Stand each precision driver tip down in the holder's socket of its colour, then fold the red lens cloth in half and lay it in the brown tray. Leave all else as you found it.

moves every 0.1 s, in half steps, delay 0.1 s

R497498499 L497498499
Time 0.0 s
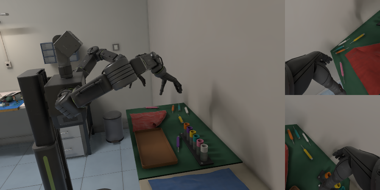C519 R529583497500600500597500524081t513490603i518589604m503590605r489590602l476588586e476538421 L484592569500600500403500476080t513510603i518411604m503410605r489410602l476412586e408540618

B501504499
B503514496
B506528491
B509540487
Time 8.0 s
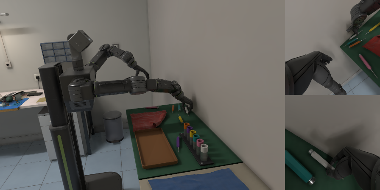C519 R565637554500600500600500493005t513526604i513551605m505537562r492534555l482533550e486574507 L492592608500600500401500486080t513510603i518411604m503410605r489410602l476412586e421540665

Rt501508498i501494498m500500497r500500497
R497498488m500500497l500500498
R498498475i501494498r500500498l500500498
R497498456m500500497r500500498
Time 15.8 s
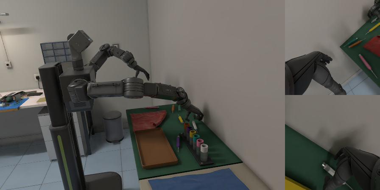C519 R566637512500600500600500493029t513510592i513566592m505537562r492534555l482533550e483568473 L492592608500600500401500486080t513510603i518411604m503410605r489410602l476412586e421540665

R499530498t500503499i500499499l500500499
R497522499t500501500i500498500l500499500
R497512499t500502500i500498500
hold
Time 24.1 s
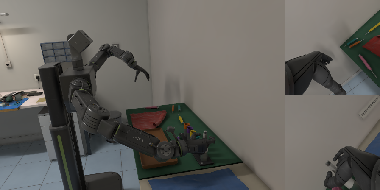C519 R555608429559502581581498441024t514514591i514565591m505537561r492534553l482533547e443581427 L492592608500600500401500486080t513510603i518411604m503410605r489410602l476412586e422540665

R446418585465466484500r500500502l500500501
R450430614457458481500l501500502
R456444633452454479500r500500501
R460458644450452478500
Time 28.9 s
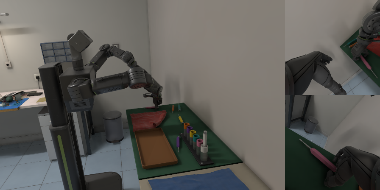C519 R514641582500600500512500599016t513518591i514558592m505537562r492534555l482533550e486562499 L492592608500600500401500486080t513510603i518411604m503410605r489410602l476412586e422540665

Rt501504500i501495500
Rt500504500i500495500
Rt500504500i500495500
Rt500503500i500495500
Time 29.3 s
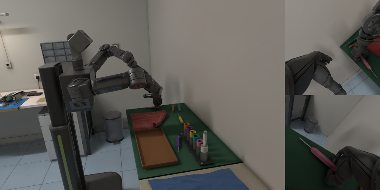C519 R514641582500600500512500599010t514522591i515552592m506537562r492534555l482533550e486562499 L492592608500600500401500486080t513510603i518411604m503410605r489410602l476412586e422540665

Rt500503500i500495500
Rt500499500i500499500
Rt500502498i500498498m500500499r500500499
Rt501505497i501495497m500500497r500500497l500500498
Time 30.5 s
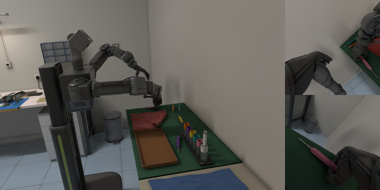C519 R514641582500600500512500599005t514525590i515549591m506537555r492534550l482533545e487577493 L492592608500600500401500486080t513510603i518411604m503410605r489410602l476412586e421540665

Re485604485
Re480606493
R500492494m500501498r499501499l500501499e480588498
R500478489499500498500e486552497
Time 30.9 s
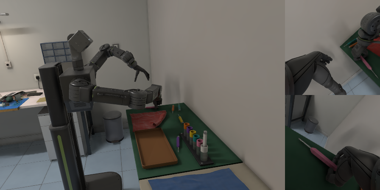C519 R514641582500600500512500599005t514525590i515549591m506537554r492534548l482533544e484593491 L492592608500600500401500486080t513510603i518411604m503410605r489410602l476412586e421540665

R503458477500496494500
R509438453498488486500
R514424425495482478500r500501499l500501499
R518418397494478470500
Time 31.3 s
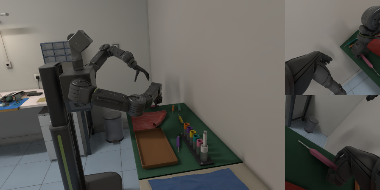C519 R515635578504600500508500600006t514525591i515549591m506538552r491535548l482534543e483593485 L492592608500600500401500486080t513510603i518411604m503410605r489410602l476412586e422540665

R522422381494476466500
R522428370495476463500
R524434365497478462500
R525440362497482462500
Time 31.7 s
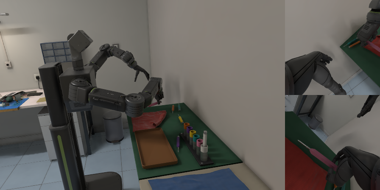C519 R520622559524597499496502600006t514525591i515549591m506538552r491535547l482535542e480587468 L492592608500600500401500486080t513510603i518411604m503410605r489410602l476412586e421540665

R524444360499484461500
R526446359499486461500
R525448357501490461500
R527452357501492461500
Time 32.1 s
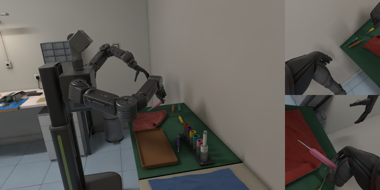C519 R525613536544590502488504599006t514525591i515549591m506538552r491535547l482535542e470584449 L492592608500600500401500486080t513510603i518411604m503410605r489410602l476412586e422540665

R527454357503496460500
R527456357504498462500
R528458359504502462500
R530458358503506460500
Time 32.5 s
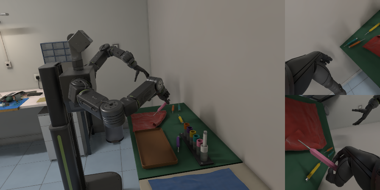C519 R530605513563578505486505599006t514525591i515549591m506538552r491535547l482535542e456582435 L492592608500600500401500486080t513510603i518411604m503410605r489410602l476412586e422540665

R530460358505510459500
R532462359505512459500
R532462359504516457500
R535464360502520458500
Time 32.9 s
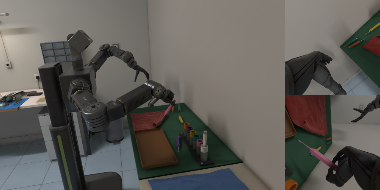C519 R536599490579561504492504600006t514525591i515549591m506538552r491535547l482535542e442579426 L492592608500600500401500486080t513510603i518411604m503410605r489410602l476412586e422540665

R535466360501524456500
R538468361501528454500
R538472361500532452500
R543474363498538449500
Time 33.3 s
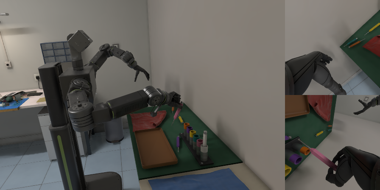C519 R543593467591540493506503600006t514525591i515549591m506538552r491535547l482535542e432576423 L492592608500600500401500486080t513510603i518411604m503410605r489410602l476412586e422540665

R545480369496544450500
R549488382493548453500
R546498403492544460500
R541508431492534471500
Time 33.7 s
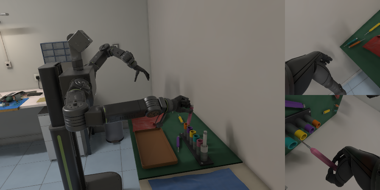C519 R551589446594515471530500595006t514525591i515549591m506538552r491535547l482535542e431576422 L492592608500600500401500486080t513510603i518411604m503410605r489410602l476412586e422540665

R530512457494522481500
R517510478497512488500
hold
hold
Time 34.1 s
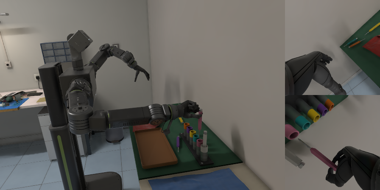C519 R556590438591504459541499591006t514525591i515549591m506538552r491535547l482535542e434580423 L492592608500600500401500486080t513510603i518411604m503410605r489410602l476412586e422540665

hold
hold
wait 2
R497498503
R498498505
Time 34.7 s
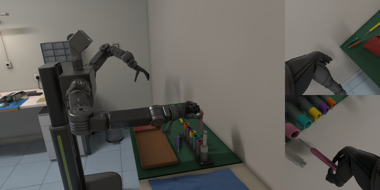C519 R556590438591503458542499591006t514525591i515549591m506538552r491535547l482535542e434580423 L492592608500600500401500486080t513510603i518411604m503410605r489410602l476412586e422540665

hold
hold
hold
R497512503
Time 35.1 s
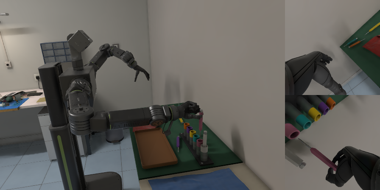C519 R556590438591503458542499591006t514525591i515549591m506538552r491535547l482535542e434580423 L492592608500600500401500486080t513510603i518411604m503410605r489410602l476412586e422540665

R497524503501500502500e502526504
R498542505e500544506
R499552503e502558510
R498558501e499570513
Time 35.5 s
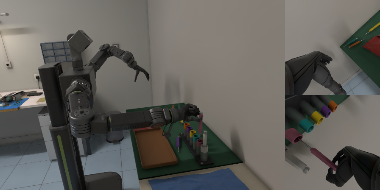C519 R557596439591504458542499591006t514525591i515549591m506538552r491535547l482535542e434586424 L492592608500600500401500486080t513510603i518411604m503410605r489410602l476412586e422540665

R497558499
R496552500
R496544500e498572522
R496538500e497568525
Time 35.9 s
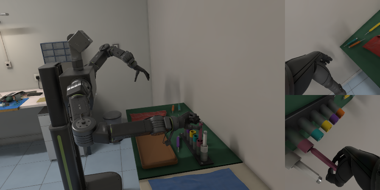C519 R557605439591504459541499591006t514525591i515549591m506538552r491535547l482535542e434597427 L492592608500600500401500486080t513510603i518411604m503410605r489410602l476412586e422540665

R497534499e499560524
R497522499e501540517
R497512499e501520508
Re502506504
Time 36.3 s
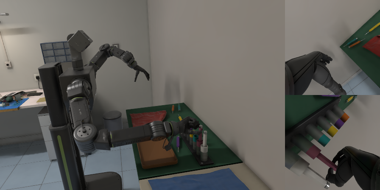C519 R557609439591504458542499591006t514525591i515549591m506538552r491535547l482535542e433605430 L492592608500600500401500486080t513510603i518411604m503410605r489410602l476412586e422540665

hold
hold
hold
hold
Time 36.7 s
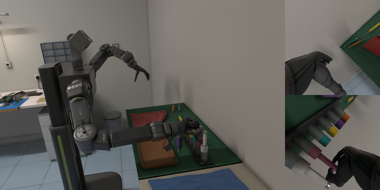C519 R557610439591504458542499591006t514525591i515549591m506538552r491535547l482535542e433605430 L492592608500600500401500486080t513510603i518411604m503410605r489410602l476412586e422540665

R496500502t501503499i501497499
Rt501500500i500499500
R496502502t500499500i500501500
R498500501t499498500i499502500
Rt499497499
Rt500497500i500503500
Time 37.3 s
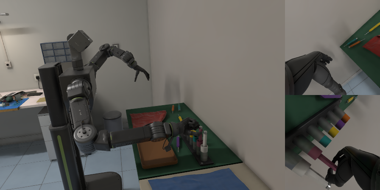C519 R556610439591504458542499591008t514523591i515551592m506538552r491535547l482535542e433605430 L492592608500600500401500486080t513510603i518411604m503410605r489410602l476412586e422540665

Rt500496500i500506500m500499504r500500502l500499503
Rt500499500i499505500m500499505r500499503
Rt500501500r500499506l501498505
Rm500500505l500499502
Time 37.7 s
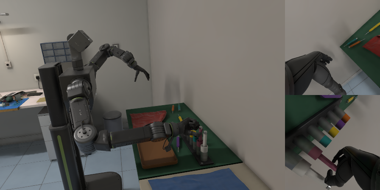C519 R556610439591504458542499591014t514520591i514556592m506537556r492535549l481534545e433605430 L492592608500600500401500486080t513510603i518411604m503410605r489410602l476412586e422540665

R494496502i500501500m500500505l501498503
R484494509r500500502
R469488515m500500503r500500502l501499502
R449470523
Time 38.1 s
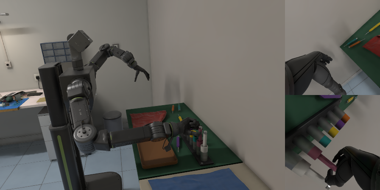C519 R555610439591504458542498591013t514522591i514557592m506537561r492534554l482532548e432602428 L492592608500600500401500486080t513510603i518411604m503410605r489410602l476412586e422540665

R433448528
R438418528r500500501l500501501
R450396525
R465382521
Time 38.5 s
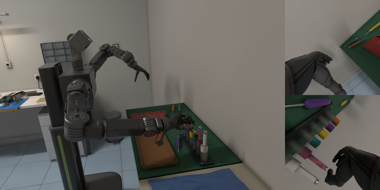C519 R546601443591504458542498591013t514522591i514557592m506537563r492534555l482532549e427574421 L492592607500600500401500486080t513510603i518411604m503410605r489410602l476412586e422540665

R472384516
R475406513
R476432510
R483460505
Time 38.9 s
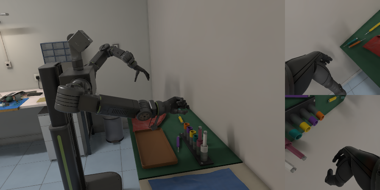C519 R542584446591504458542499591013t514522591i514557592m506537563r492534555l482533550e425553423 L492592608500600500401500486080t513510603i518411604m503410605r489410602l476412586e422540665

hold
hold
hold
R496498502
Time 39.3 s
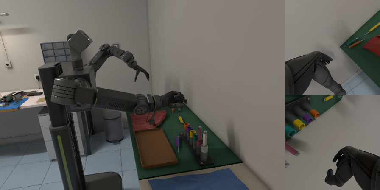C519 R541580446591504458542498591013t514522591i514557592m506537563r492534555l482533550e424551424 L492592608500600500401500486080t513510603i518411604m503410605r489410602l476412586e422540665

hold
B500497500
B500489500
B500478500
B500466499
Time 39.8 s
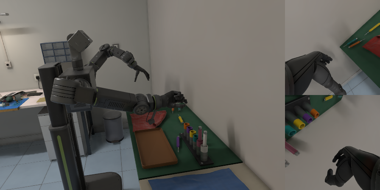C519 R541580444591504458542499591013t514522591i514557592m506537563r492534555l482533550e424551419 L492592606500600499401500486080t513510603i518411604m503410605r489410602l476412586e422540660

B500456499
B500448499
B500443499
B500440499
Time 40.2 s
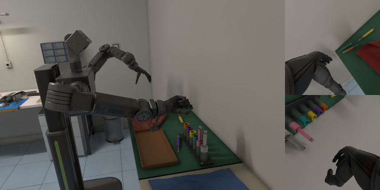C519 R543580423591504458542499591013t514522591i514557592m506537563r492534555l482533550e427551398 L495592585500600500401500486080t513510603i518411604m503410605r489410602l476412586e426540639

B500439499
B500441499
B500446499
B500453499
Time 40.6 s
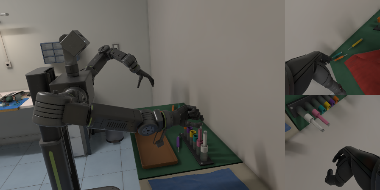C519 R547580397591504458542498591013t514522591i514557592m506537563r492534555l482533550e430551373 L499592559500600500401500487080t513510603i518411604m503410605r489410602l476412586e429540614

B500462499
B500472500
B500484500
hold
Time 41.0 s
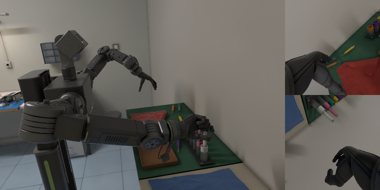C519 R549580382590504458542498591013t514522591i514557592m506537563r492534555l482533550e432550361 L501592544500600500401500487080t513510603i518411604m503410605r489410602l476412586e431541602

hold
hold
hold
hold
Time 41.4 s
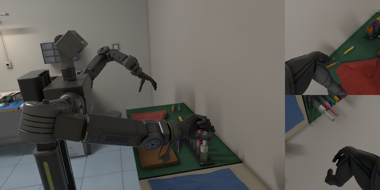C519 R548580383590504458542499591013t514522591i514557592m506537563r492534555l482533550e431551361 L501592545500600500401500487080t513510603i518411604m503410605r489410602l476412586e431540602

hold
hold
hold
L510504509t500499500i500501500m500502500r500502500l500501501
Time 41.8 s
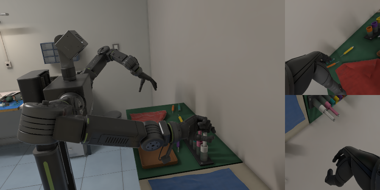C519 R548580382590504458543498590013t514522591i514557592m506537563r492534555l482533550e431551361 L501592544500600500401500487080t513510603i518411604m503410605r489410602l476412586e431540601

L527510517t500493501i500507501m500507500r500507500l500505503
L553522530500504500500t500489501i500512501m500512500r500512500l500509504
L579532543500508500500t500485501i500514501m500512500r500512500l500509504
L598542553500512500500t500487500i500512500m500512500r500512500l501508503e536524494
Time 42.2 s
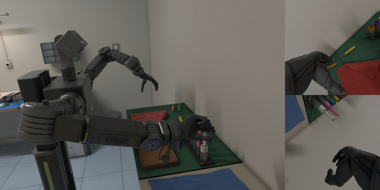C519 R548580382590504458543498590013t514522591i514557592m506537563r492534555l482533550e431551361 L506594547499600500401499488069t513502604i518420605m503419605r490419602l476419589e434542601

L607548560499514498500t500488500i500511500m500512500r500512500l501509502e543526489
L612552562499516498500t500488500i500511500m500512500r500512500l500512501e548528486
L613554564501518497500t500487500i500512500m500512500r500512500l500514500e555532482
L613558564501518497500t500496500i500505500m500506500r500506500l500507500e560538477
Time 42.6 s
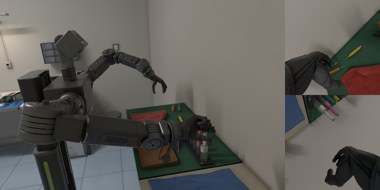C519 R548580382590504458543499590013t514522591i514557592m506537563r492534555l482533550e431551361 L524602556498600500400498496040t513487605i518435606m503434605r490434602l477432592e442547599

L612564562500520496500t500496499i500502499m500501499r500506500l500506500e565546473
L609570559500518496500t500500499i500503500m500502500r500502500l500502500e569556469
L604578557500518496500t500497500i500504500m500505500r500504500l500503500e570564465
L590584549500516496500t500497500m500504500r500502500l500502500e567574464
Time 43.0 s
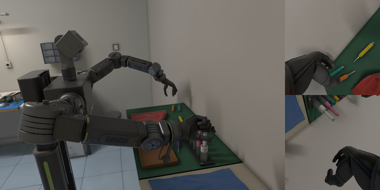C519 R549580382590504458543499590013t514522591i514557592m506537563r492534555l482533550e431551361 L542613565499600500400499507030t513482604i518440605m503439605r490440602l477439592e452555594

L574590543500514496500m500503500e560574462
L551580529t500497500i500503500
L529564518t500499500i500501500
L512540508t500498500i500502500
